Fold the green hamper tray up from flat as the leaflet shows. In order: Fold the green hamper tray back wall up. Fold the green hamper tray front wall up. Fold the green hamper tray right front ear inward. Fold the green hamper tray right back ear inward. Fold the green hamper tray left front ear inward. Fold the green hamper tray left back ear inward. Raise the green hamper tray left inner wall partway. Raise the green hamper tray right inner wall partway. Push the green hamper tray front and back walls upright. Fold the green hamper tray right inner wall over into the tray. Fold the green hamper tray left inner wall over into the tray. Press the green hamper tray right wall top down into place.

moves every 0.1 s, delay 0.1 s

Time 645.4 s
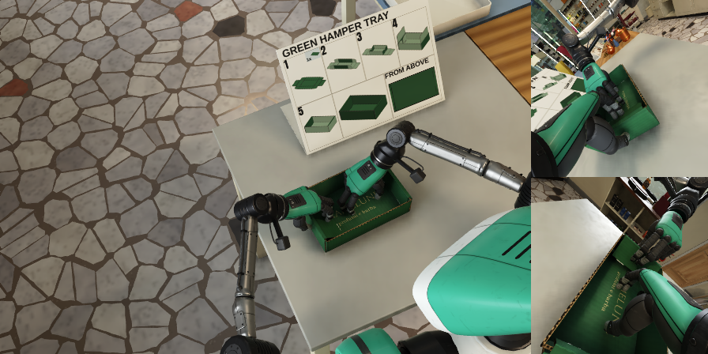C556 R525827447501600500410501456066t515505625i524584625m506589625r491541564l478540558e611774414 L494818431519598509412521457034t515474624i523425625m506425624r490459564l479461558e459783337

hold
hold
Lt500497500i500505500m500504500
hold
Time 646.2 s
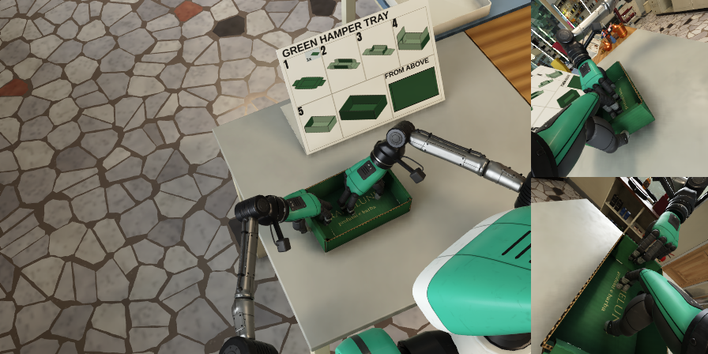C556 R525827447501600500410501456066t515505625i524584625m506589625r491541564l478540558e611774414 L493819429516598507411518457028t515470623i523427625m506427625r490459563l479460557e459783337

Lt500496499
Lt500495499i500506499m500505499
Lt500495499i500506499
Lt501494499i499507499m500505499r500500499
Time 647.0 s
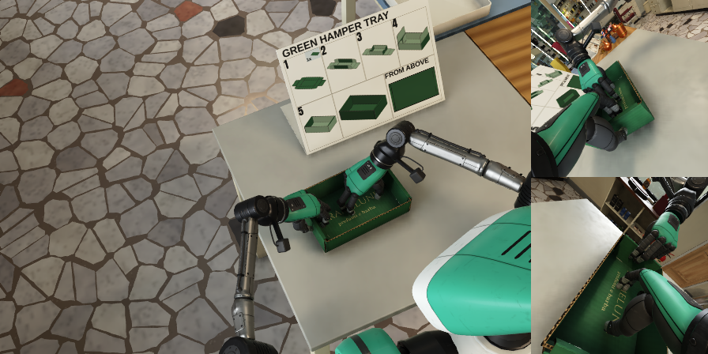C556 R524827447501600500410501456067t515505625i524584625m506589625r491541564l478540558e611774414 L493819429516598507411517457015t516464622i523434625m506434624r490460561l478460555e459783336

Lt501488496i499508498m500506498
Lt501487496i499508498m500507498l501500499
L500501501500500501500t502486495i499509498m499508498r499500499
L500503501m499507498r499500498l500499499
L500505500499501501500t501494498i499504499m500503499r500500499
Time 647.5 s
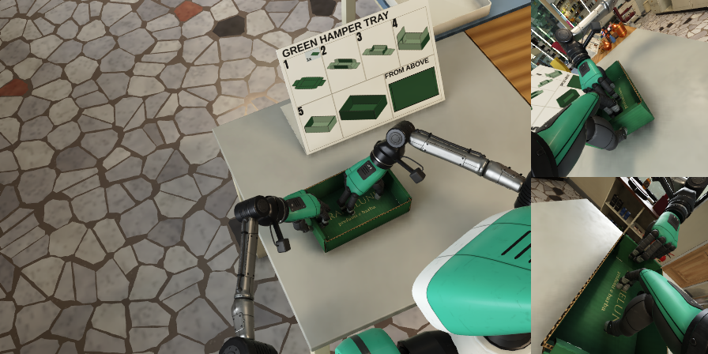C556 R524827447501600500410501456067t516505625i524584625m506590625r491541564l478540558e611774414 L493819429515599507411517457013t516463622i524435625m506435624r490459560l479460555e459783336

Lt500499500i500501500m501500500r501500501l500500501
R500511500 L499507500499500501500i500501500
R500514500 L499509500t500504502i500501500m500499501r500501506l501502505
R501516500 L498508500t501488496i499509497m499507498r499501504l501501503
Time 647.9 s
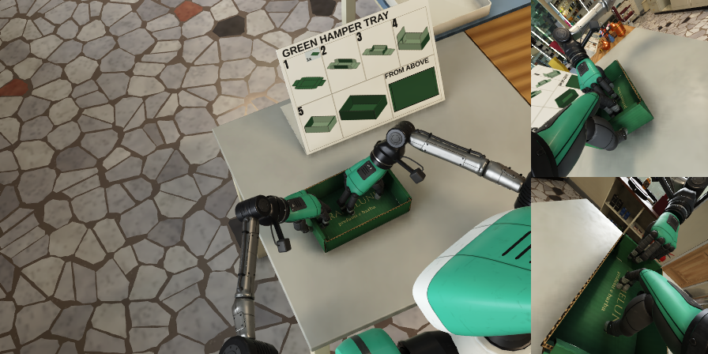C556 R524827447501600500410501456067t516505625i524584625m506589625r491541564l478540558e611774414 L493820429514599507411516457016t515465623i524434626m507433625r491459561l478460555e459783337

L497504500t504472487i498517494m499515494r499500500l501500500
Lt505466482i497520493m499518492r500500497l500500497
Lt505466481i497521492m499519491r500500497l500500497
Lt505465481i497521492m499519491r500500497
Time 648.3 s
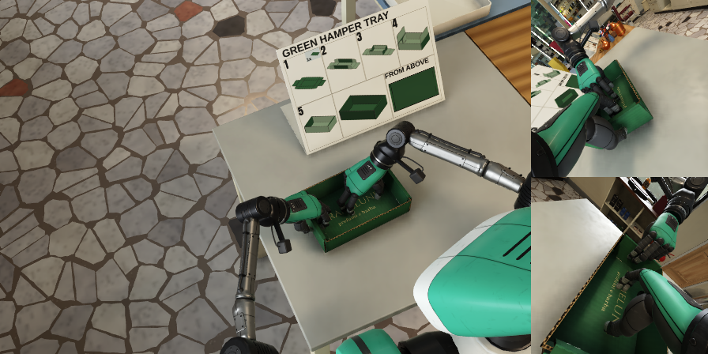C556 R524828447501600500410501456067t515505625i524584625m506589625r491541564l478540558e611774413 L493820429514599507411516458013t515463623i523435625m507435624r490459561l479461556e459783337

Li498521492r500499497l501499498
L497504501l501499498
L497503501r500499497l500499498
L496501500
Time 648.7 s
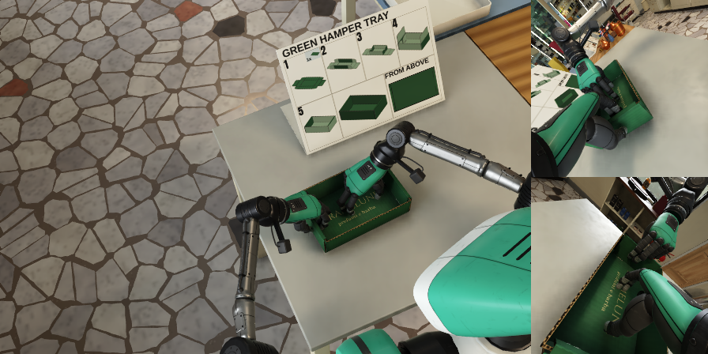C556 R524828447501600500410501456067t515505625i524584625m506589625r491541564l478540558e611774413 L493820429514599507411516458010t515462623i524437625m508437624r490458558l479460553e459783337

L496498500
L496495500t505466480i497517493m498515493r500500498l500499498
L496493500t505464479i497519492m498517492
L497491501i497517493m498515493
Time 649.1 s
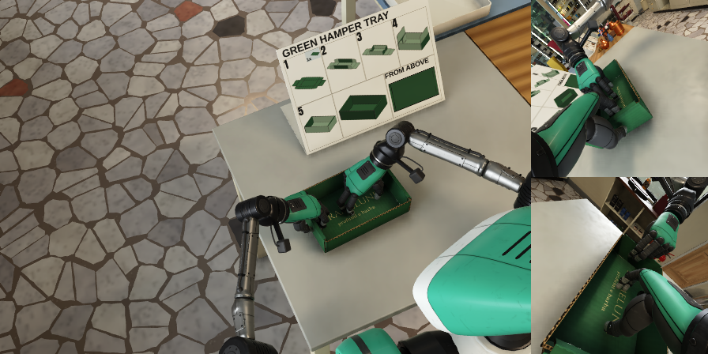C556 R524828447501600500410501456067t516505625i524584625m507589625r491541564l478540558e611774414 L492820428513599506411514458003t516459622i523441624m507441623r490457557l478459551e459782337

L498490502m498515493
Lt506465480i497518494m498516493
L500492502t506465479i498518493
Lt506464479i498519493m499517492
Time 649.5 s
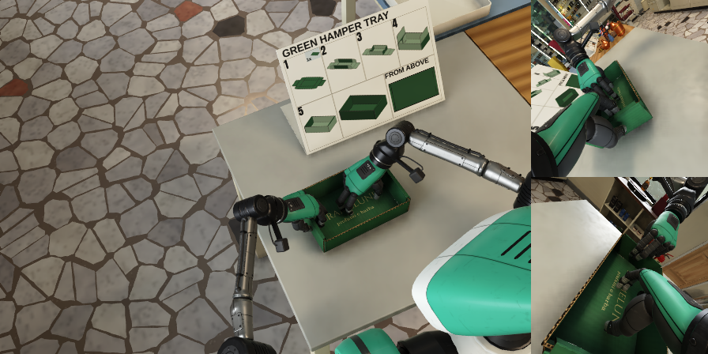C556 R524827447500600500410500456067t516505625i524585625m507590624r491541564l478540558e611774413 L492819428514599506411515457003t515459622i522441625m507441624r490457556l478459551e458782336

R503517500
hold
Lt506463478i498519492m496517491
L500497501500500499500
L501500502501500498500
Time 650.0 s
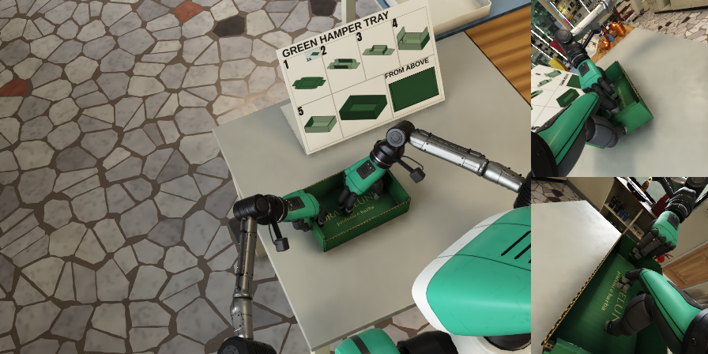C556 R524827447500600500410500456067t516505625i524585625m507590624r491541564l478540558e611774413 L492818429514599506411515457003t516460623i523442625m510442624r490457556l478459551e458782336

R503516500 L503503502t503473487i498512495m496512494
R503512500 L503503502t500493498i499502499m499502499
R503508500 L503502501t500500499i499499500m500499500
R503507500 L503504501499500501500t500500499i500498500m501498500
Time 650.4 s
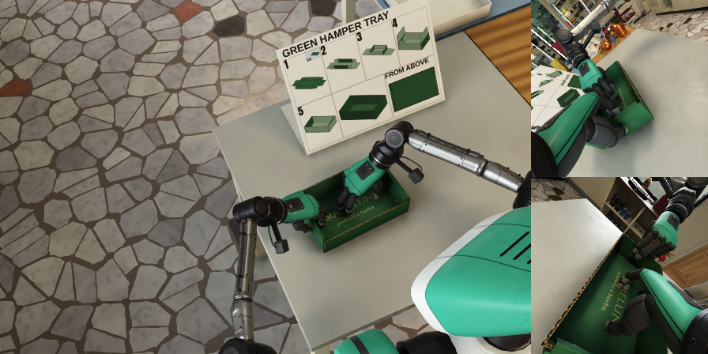C556 R524827447501600500410501456067t515505625i524585625m506590625r491541564l478540558e611774414 L492819429515599508411517457006t516463624i523442625m509442624r490457556l478459551e459783336

L502508501t500499499i500497500m501497500
L501512500498501502500t500498499i500498500m501498500
L501514500m501500500
L501511500499500502500t500496499m500501500
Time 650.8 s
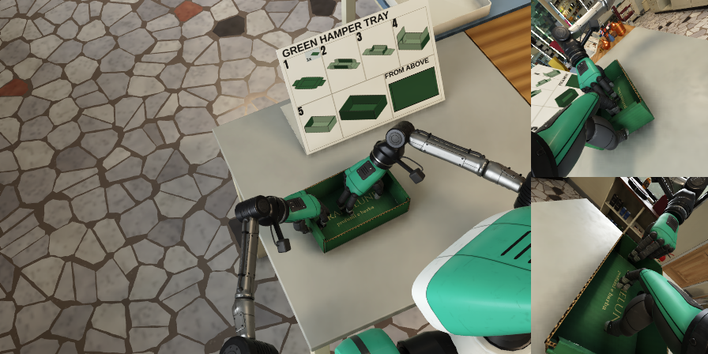C556 R524827447501600501410501456069t515505625i523586625m506591625r491541564l478540558e611774414 L493821429514599507411516458012t516466624i523440625m510439624r490457555l478459551e459783337

hold
L500510499t499494498r500500501
Lt499493498
L500511499
L500512499t499492498
L500513499t498500500i501502500m496503501r500503511l501502509
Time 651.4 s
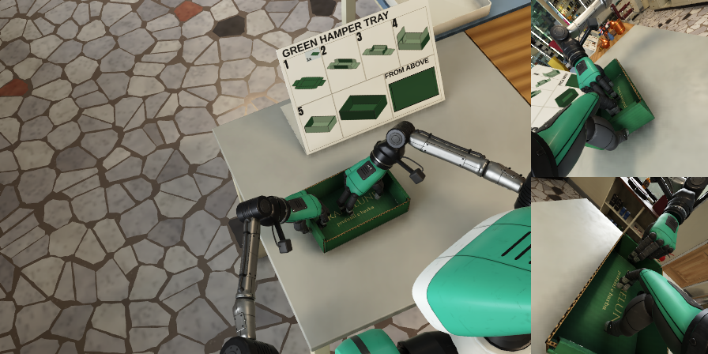C556 R524827447501600501410501456069t515505625i523587625m506591625r491541564l478540558e611774413 L493821430513599508411515457012t517466624i523440625m510440624r490457555l478459551e459783337

L500514499t498502501i501503501m496505501
Li500504500m497505500
Lt499501500i500505500m499506500l500500502
Li500506500m500505500
